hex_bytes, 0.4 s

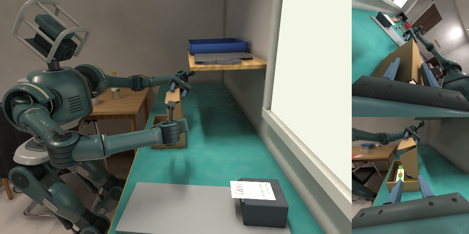R -23 378 896, 4 25 97, 98 -19 0, 41. L -4 330 1169, -13 17 -98, -82 -57 1, 55. Base. Camera 539, -1 36 93, 100 4 0

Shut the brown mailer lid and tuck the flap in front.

800800800800800800A1A6E08A98468C6802B82906800800800
